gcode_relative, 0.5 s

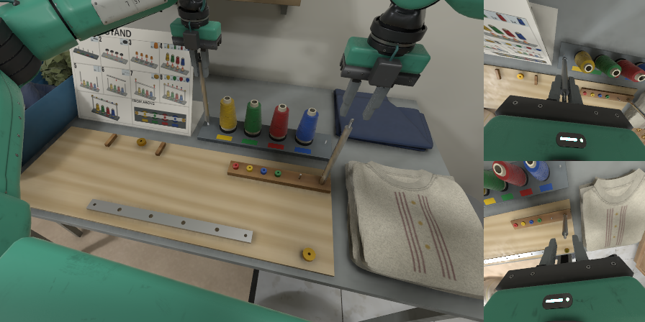R 529 -86 266, -1 1 -100, 3 -100 -1, 32. L 670 290 214, -1 0 -100, 4 -100 0, 14. Base. Head 15 50. Camera 131 38 537, 62 15 -77, 25 -97 1

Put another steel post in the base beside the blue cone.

T2 G91 G1 X7.1 Y4.3 Z-6.9 A0.0 B0.0 C0.0 S0.0
